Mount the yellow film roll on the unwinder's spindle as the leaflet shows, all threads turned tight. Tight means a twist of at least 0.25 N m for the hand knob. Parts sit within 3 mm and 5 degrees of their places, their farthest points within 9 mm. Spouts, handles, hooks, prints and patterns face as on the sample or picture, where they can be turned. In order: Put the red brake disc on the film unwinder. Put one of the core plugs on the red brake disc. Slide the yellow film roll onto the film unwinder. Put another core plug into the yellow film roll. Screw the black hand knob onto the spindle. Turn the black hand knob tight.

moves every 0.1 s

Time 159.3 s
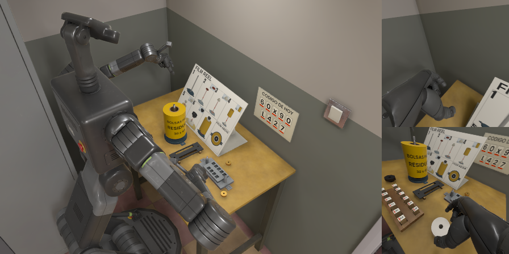C542 R493760453465591524557500582045t515506625i515588625m506544574r490540566l478539560e510679353 L470719608550587504508500400037t515488625i516417625m506456574r490460566l478461560e376706565

R499508501
R498510501
R498512501
R498512501
R500509500
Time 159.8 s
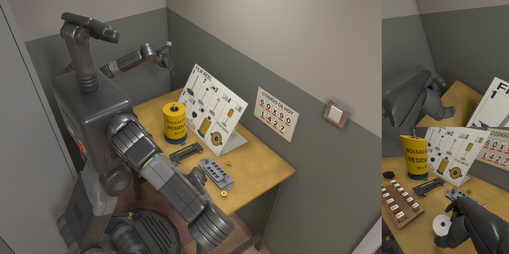C542 R493765453465591524557500582044t515506624i515587625m506544574r490540566l478539560e510683354 L470719608550587504508500400037t515488625i516417625m506456574r490460566l478461560e376706565

R499505500t500503500i500495500
R500503500t500504500i500494500
Rt500504500
Rt500504500i500495500
Rt500504500i500495500
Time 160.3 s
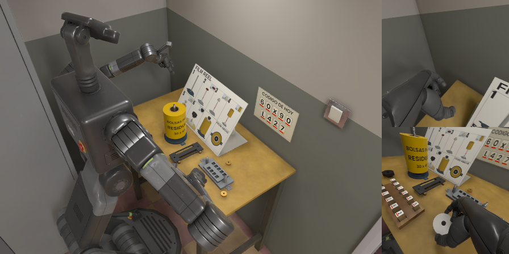C542 R493767453465591524557500582035t515511624i515580625m506544574r490540566l478539560e510684355 L470719608550587504508500400037t515488625i516417625m506456574r490460566l478461560e376706565

Rt500504500i500495500
Rt500499500i500500501
Rt500504500i500495500m500500499
Rt500511499i501488498m500500497r500500497l501500497
Rt501518498i502482497
Ri502484497m500500497r500500497
Rt501520497i502482497m500500497r500500497l501500497
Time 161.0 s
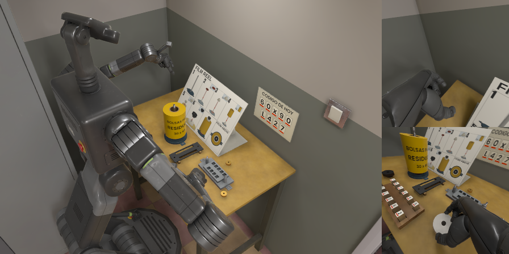C542 R493767453465591524557500582032t515513624i515576625m506544571r490540563l479539557e510684355 L470719608550587504508500400037t515488625i516417625m506456574r490460566l478461560e376706565

R501494501m500500497r500500497
R501485503m500500497r500500497
R504474511m501500497r500500497l500500498
R506466520
R508462530500499500500t502518497m500500497r500501498l500500498e515496516
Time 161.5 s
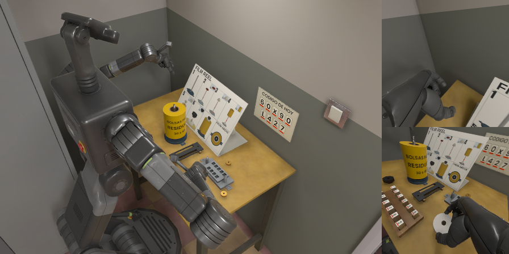C542 R494758457465591524557500582031t515514624i515577626m507544567r491540559l479539553e512682356 L470719608550587504508500400037t515488625i516417625m506456574r490460566l478461560e376706565

R508461538e519502523
R507463542m500500497r499501498l500501499e520508530
R504464544e520512535
R502466545e520512541
R499467547m500501499r500502499l500501499e521511547
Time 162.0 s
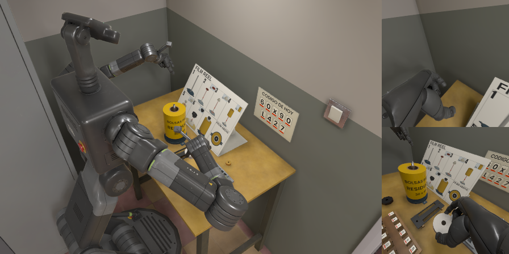C542 R497739479465591523556500583031t516514624i515577626m507544563r490541557l479540552e522685371 L470719608550587504508500400037t515488625i516417625m506456574r490460566l478461560e376707565

R497469547
R494470547
R491471548
R489472547
R485473547e507498561
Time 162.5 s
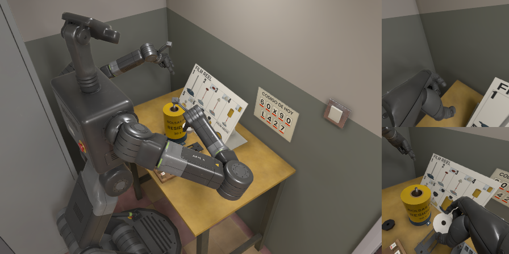C542 R494725504465591523556500583032t516514624i515577626m507545562r490542556l478541551e530689399 L471719609550587504508500400037t515488625i516417625m506456574r490460566l478461560e376707565

R482474547
R478476546
R476478545
R474481540501500499500
R474486535e489493548
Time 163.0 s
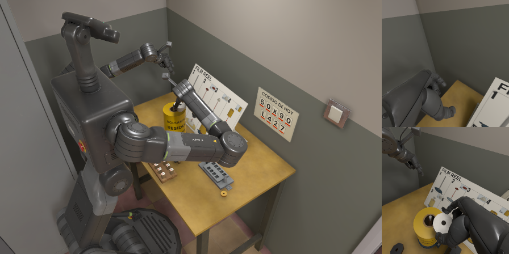C542 R484714525465591523556500583032t516514624i515577626m507545562r490542556l478541551e528687430 L470719609550587504508500400037t515488625i516417625m506456574r490460566l478461560e376707565

R479492524
R487497514
R494500505
R498501501
hold
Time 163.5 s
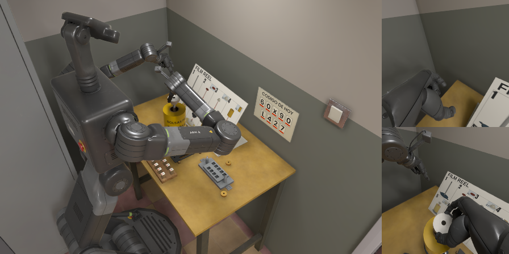C542 R476712535466591524556500583032t516514624i515577626m507545562r490542556l478541551e525686440 L470719609550587504508500400037t515488625i516417625m506456574r490460566l478461560e376707565

hold
hold
hold
R500499498
R500499497
hold
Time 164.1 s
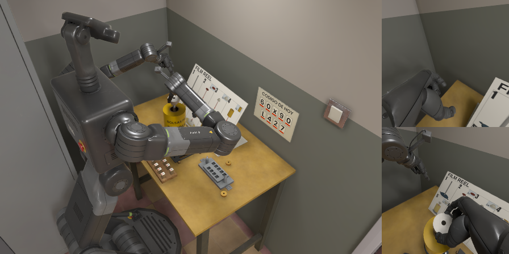C542 R476712535465591524556499583032t516514624i515577626m507545562r490542556l478541551e525686440 L470719609550587504508500400037t515488625i516417625m506456574r490460566l478461560e376707565

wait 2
R499499498
R499500497
R499501497
R500503498
R500503499t500518497l500501500
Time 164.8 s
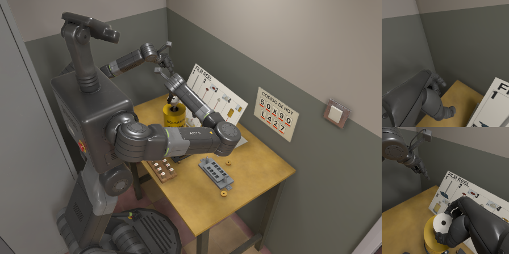C542 R476713535466591524556499583032t516514624i515577626m507545562r490542556l478541551e525687439 L470719609550587504508500400037t515488625i516417625m506456574r490460566l478461560e376707565

R500504499
R500504498
R500504498
R500504498
R500504499
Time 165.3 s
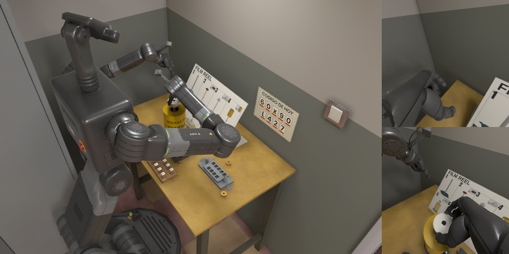C542 R476716535465591524556499583032t515514624i515577626m507545562r490542556l478542551e525688439 L470719609550587504508500400037t515488625i516417625m506456574r490460566l478461560e376707565

R499504499
hold
hold
R500498498
hold
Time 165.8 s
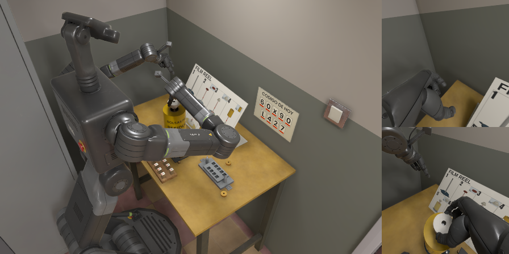C542 R476717535466591524556499583032t515514624i515577626m507545562r490542556l478542551e525689439 L470719609550587504508500400037t515488625i516417625m506456574r490460566l478461560e376707565

Rt502519497i502481496
R500501498t502523496i502476494
R500505498
R500509498t502524496r500501500
R500512498
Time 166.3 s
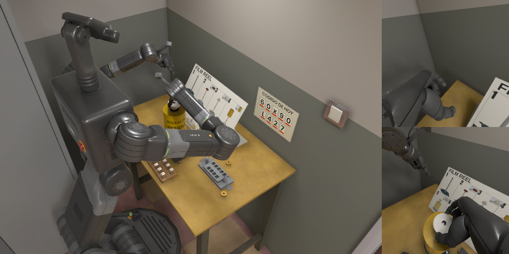C542 R476719535466591524556499583031t516514624i514577625m507545562r490543556l478542551e524690438 L470719609550587504508500400037t515488625i516417625m506456574r490460566l478461560e376707565

R500514498
R499512498
R499510498
R499510498499500500500
R499513497t499523496
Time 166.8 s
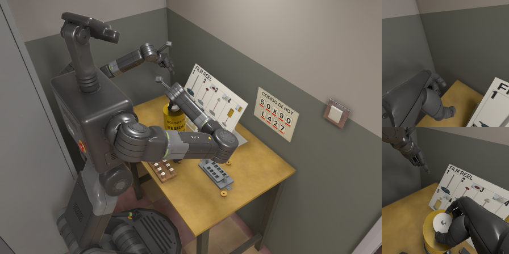C542 R476724535466591524556499583031t517514624i514577625m507545562r490543556l478542551e523693437 L470719609550587504508500400037t515488625i516417625m506456574r490460566l478461560e376707565

R500514497
R500513497
R499509497
R499507497
Rt498523496i504476495
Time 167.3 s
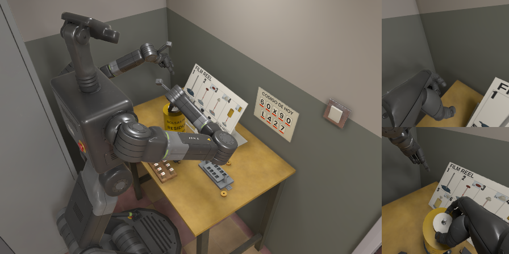C542 R476726535466591525556499583031t517514624i514577625m507545562r490543556l478542551e523695437 L470719609550587504508500400037t515488625i516417625m506456574r490460566l478461560e376707565

hold
hold
R500502498t498515498i501484498e501497501 L498502492500501501500
R500498498t499504500i499496500 L495505484500502503500
R500498498t500499500i499500500 L491509473501504505500
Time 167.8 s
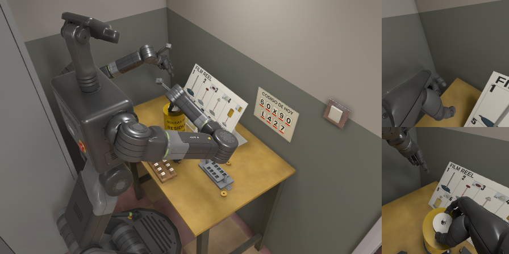C542 R476726535465591524556500583033t517513625i515578626m507545562r490543556l478542551e523694437 L469721605548588503506500400037t515488625i516417625m506456574r490460566l478461560e375707564

R500497498t500499500i499501500 L488512465501506507500
R503493493500501500500t500498500i500501500 L487515459501508510500
R508488488501502500500t500498500i500502500 L486516457502508511500
R517488477501506501500t500494500i500506500m500499503r500499502l500499501 L486516457502509512500
R524490468501510501500t499494500i500507500m500499507r500500504l501498505 L487516458501510513500
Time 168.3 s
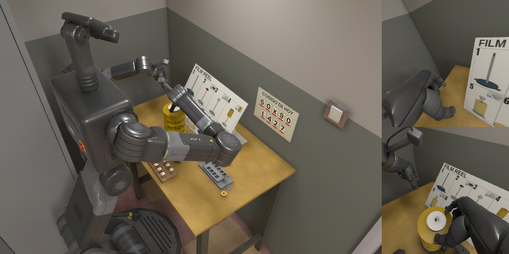C542 R480723531466591526559499581037t517510625i515582626m507545563r490543557l478542551e525693432 L462729586534594501493503400037t515488625i516417625m506456574r490460566l478461560e369709562

R528493462501513501500t499496500m500499509r500499504l500499503e511498461 L487517459501510513500e496500499
R529495461502515502500l501498505e509497459 L487517458501510513500
R528498461501516502500t499500500m500500505r500497504l500499504 L487517459501509512500
R528499461501516502500r500498504 L487518458501509512500
R528499462501516501500r500499504l500500502 L486519457502509511500
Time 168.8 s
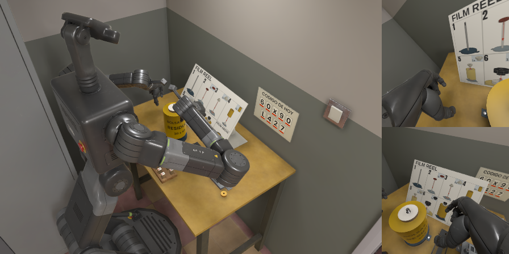C542 R496721510472589537580500560044t515506625i515587626m507543574r490540564l478539558e529692411 L454739563510599499474502403037t515488625i516417625m506456574r490460566l478461560e369711560

R528501461501516501500l501500501 L486520455501508510500
R529501461502516502500r500500502l501500501e497494456 L485521454500506508500
R529502461502515502500e495491455 L484522454500504505500
R528502463501513501500e494489457 L483524454
R524502468500510501500e493489462 L484525455
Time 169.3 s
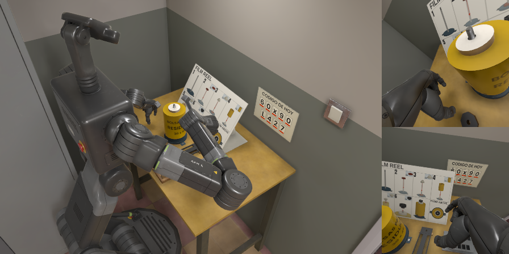C542 R511722491481587545593501537044t515506625i515587626m507543574r490540566l479539559e527689388 L445751540501600500467500406037t515488625i516417625m506456574r490460566l478461560e368719553

R517501477500506500500e494491472 L485524461
R510500487500503500500e497493482 L488521468
R505502494 L492516479
R503502498 L496511490
L499506497
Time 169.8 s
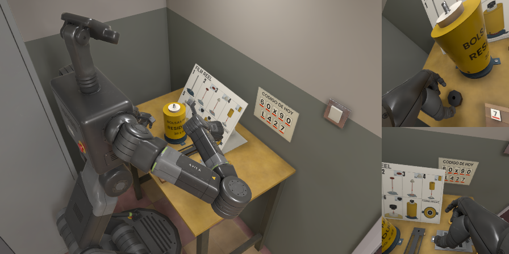C542 R515723485483587546594501533044t515506625i515587626m507543574r490540566l479539559e525686379 L441760528501600500467500406037t515488625i516417625m506456574r490460566l478461560e366725545

L500503499
hold
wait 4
R500500502 L500499501
hold
R500500502
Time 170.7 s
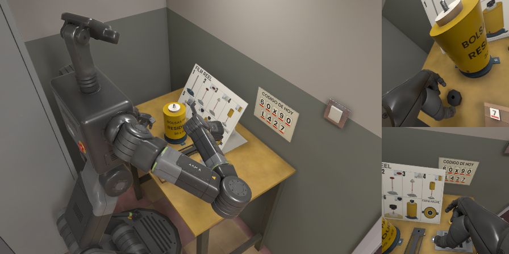C542 R515723485483587546594501534044t515506625i515587626m507543574r490540566l479539559e525687380 L441760528501600500467500406037t515488625i516417625m506456574r490460566l478461560e366725544

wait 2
R500499500
L500501501500501500500
L500504501500503501500
L500508501500505501500
L500513501500507500500
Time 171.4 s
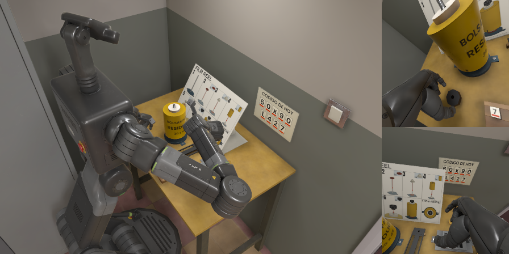C542 R515723486483587546594501534044t515506625i515587626m507543574r490540566l479539559e525687380 L441762528500600500463500407037t515488625i516417625m506456574r490460566l478461560e365724545

L499517501500508500500e492492507
L499517501500506500500e494494505
L500513501500503500500e497497502
L500509500
L501505500t500495500i500505500
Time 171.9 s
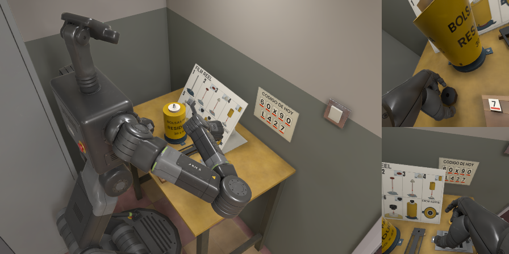C542 R515723486483587546594501534044t515506625i515587626m507543574r490540566l479539559e525687380 L441769528499600500456500410037t515488625i516417625m506456574r490460566l478461560e362722547

hold
L500500500t500495500
L500500500t500496500i500505500
Lt500496500i500505500
Lt500496500
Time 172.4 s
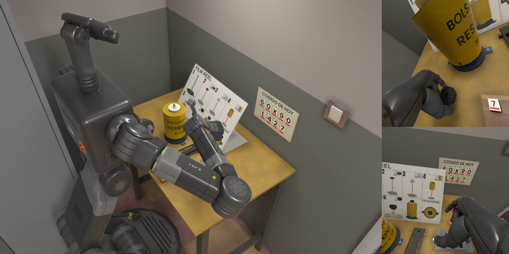C542 R515723486483587546594501534044t515506625i515587626m507543574r490540566l479539559e525687380 L441770528500600500456500410027t515482625i516425625m506456574r490460566l478461560e362722547

Lt500499500i500501500
Lt500493499i500507499m500500499r500500499l501500499
Lt501487497i501514497m500500497r500500497l501500497
Lt501483496i502517496
Lm500500497r500500497
L500499501t501482496i502518496m500500497r500500497l501500498
L500495506t501483497m500500497l501499498
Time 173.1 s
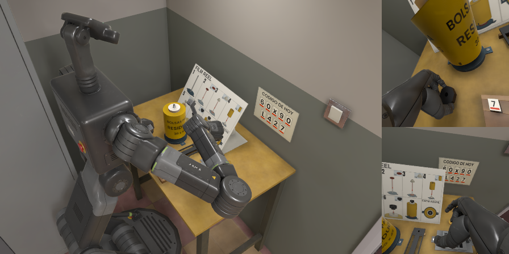C542 R515723486483587546594501534044t515506625i515587626m507543574r490540566l479539559e525687380 L441770528500600500456500410024t515480624i516426625m506456570r490460563l479461556e362722547

L500490513500501500500m500500497r500500497l501500498
L500485525500504500500m500500497r500500497l500500498
L499481537500508500500
L500478545500512500500t501482496m500500497r500499497l500500498
L501477548500514500500
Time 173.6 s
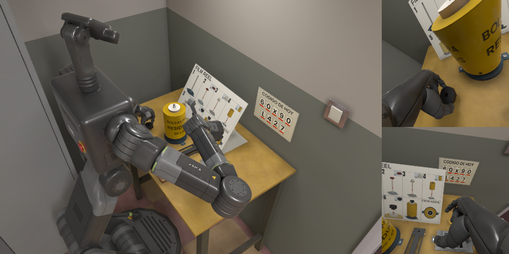C542 R515723486483587546594501534044t515506625i515587626m507543574r490540566l479539559e525687380 L441761544499600500444500417024t515481624i516427625m506456565r490460558l479460553e357710557

L502477547500515500500
L503476545500515499500m500499498r500499499l500499499
L506474542500516499500
L508473540500516500500
L510470537500517500500r499499499l500499499
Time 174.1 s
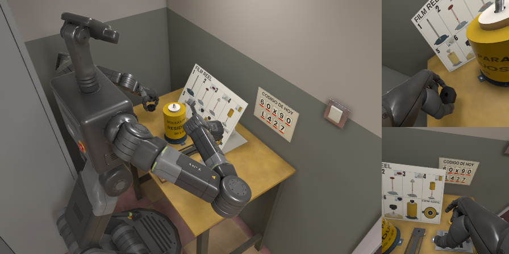C542 R515723486483587546594501534044t515506625i515587626m507543574r490540566l479539559e525687380 L444749567499600500424500435025t515480624i516427625m506455563r490459557l478459552e349687567

L513468532500517500500
L517465523500517499500
L521463513500517499500
L525463500500517500500
L527465487500518500500e521505508
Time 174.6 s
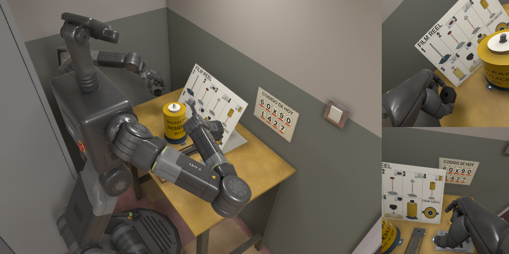C542 R515723486483587546594501534044t515506625i515587626m507543574r490540566l479539559e525687380 L452733575500600500409500458025t515480624i516427625m506455563r490458556l478459551e352680570

L527469475500518500500e524507508
L525473468500517500500e526508508
L524478462500516500500
L523481459500516500500
L522483456500515500500
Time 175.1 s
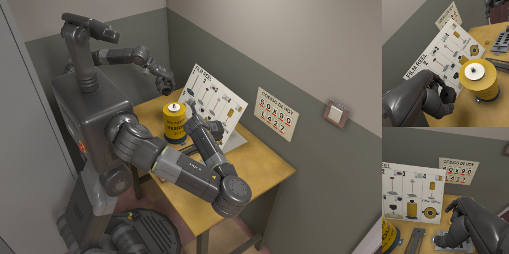C542 R515723486483587546594501534044t515506625i515587626m507543574r490540566l479539559e526687380 L467719557500600500400500490025t515480624i516427625m506455563r490458556l478459551e366685574

L521485454500514500500
L520488455500513500500
L518492458499510500500
L512496468499506500500
L507499480
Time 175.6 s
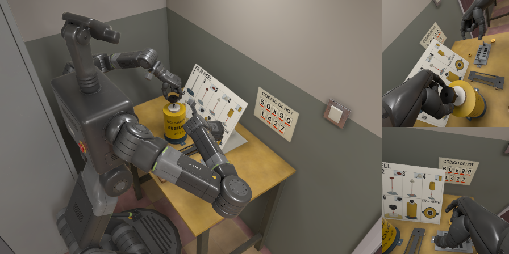C542 R516723486483587546594501534044t515506625i515587626m507543574r490540566l479539559e526687380 L475715537500600500400500508025t515480624i516427625m506455563r490458556l478459551e384691574

L503500490
L500501496
hold
L499500500
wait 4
L499499499
hold
hold
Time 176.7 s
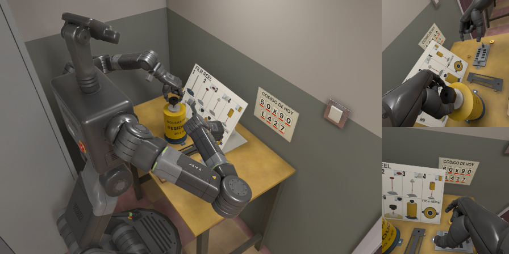C542 R516723486483587546594501534044t515506625i515587626m507543574r490540566l479539559e525687380 L476716535500600500400500508025t515480624i516427625m506455563r490458556l478459551e386692574

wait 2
L499500500
L499502500
L500504501t502482496i501517496r500499499
L500504500
L499504500
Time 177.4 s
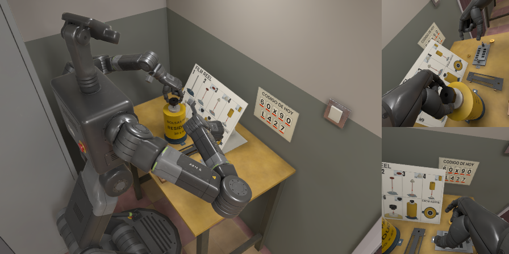C542 R516723486483587546594501534044t515506625i515587626m507543574r490540566l479539559e525687380 L476717535500600499400500508025t515480624i514427625m506455563r490457556l478459551e386692573

L499504499
L499504500
L499504500
L499504500
L499504500
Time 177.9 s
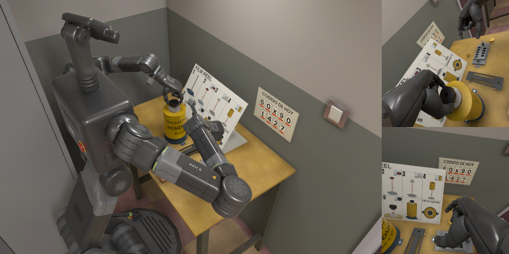C542 R516723486483587546594501534044t515506625i515587626m507543574r490540566l479539559e525687380 L476720535500600500400500508024t516480624i514426625m506455563r490457556l478459551e385693573

L499504500
L499499500
hold
Lt500484497
hold
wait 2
